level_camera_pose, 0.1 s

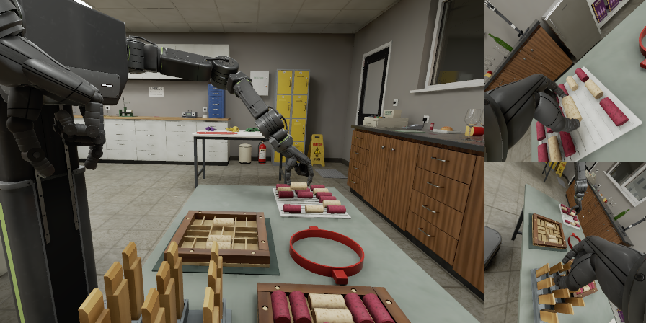R -182 58 254, 0 100 0, 64 0 77, 15, tips 12 20 104, 13 60 105, 5 36 62, -9 34 55, -18 32 50. L 179 219 732, 0 100 0, -100 0 2, 29, tips 13 -10 104, 13 -67 105, 6 -37 58, -8 -34 52, -17 -33 47. Base. Camera 301, 0 21 98, 100 -2 0
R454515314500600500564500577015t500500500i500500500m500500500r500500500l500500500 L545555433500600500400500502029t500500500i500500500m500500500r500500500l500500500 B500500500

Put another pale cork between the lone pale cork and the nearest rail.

R455515313500600500564500577015l501500499 L531553424500600500400500502014t501484498i502517497m500500498r500500498l501500500
